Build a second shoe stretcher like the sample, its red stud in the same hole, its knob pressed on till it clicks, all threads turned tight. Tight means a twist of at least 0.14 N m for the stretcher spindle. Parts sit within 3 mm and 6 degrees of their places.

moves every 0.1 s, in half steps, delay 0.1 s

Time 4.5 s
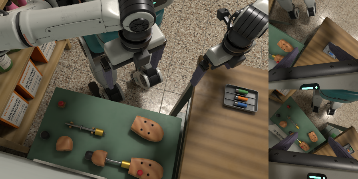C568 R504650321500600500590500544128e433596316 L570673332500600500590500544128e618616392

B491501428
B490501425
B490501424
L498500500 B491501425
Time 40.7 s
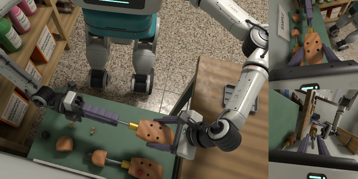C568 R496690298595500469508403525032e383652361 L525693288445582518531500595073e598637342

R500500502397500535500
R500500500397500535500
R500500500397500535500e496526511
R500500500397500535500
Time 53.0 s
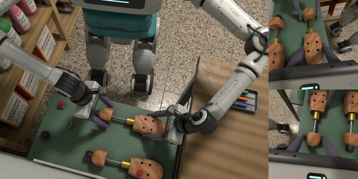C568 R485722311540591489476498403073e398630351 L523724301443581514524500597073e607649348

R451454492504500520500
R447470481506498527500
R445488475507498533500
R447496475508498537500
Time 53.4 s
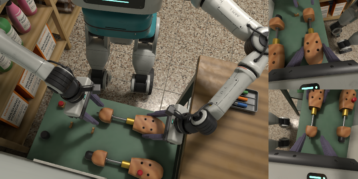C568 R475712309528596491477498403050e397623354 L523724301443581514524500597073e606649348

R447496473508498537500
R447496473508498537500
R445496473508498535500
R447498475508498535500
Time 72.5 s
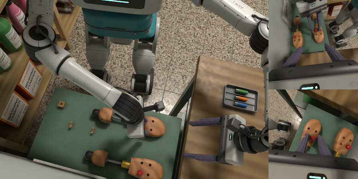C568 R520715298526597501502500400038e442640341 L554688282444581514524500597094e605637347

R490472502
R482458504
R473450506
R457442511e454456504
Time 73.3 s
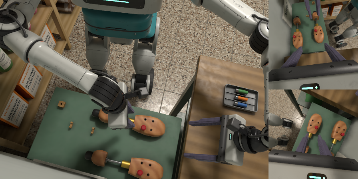C568 R506695301526596500501499400038e427628343 L553688282444581514524500597094e605637347

R489488505
R498498500
hold
hold
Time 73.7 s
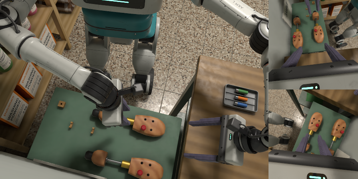C568 R503693302526597500502500400038e423626344 L554689282444581514524500597094e605637347

hold
hold
hold
hold
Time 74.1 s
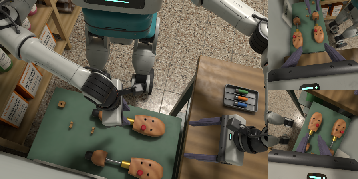C568 R503693302526597501502500400038e423626344 L554688282444581514524500597094e605637347

hold
hold
hold
hold
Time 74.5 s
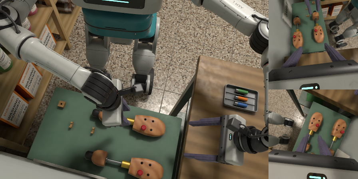C568 R503693302526597501502500400038e423626344 L554688282444581514524500597094e605637347

done
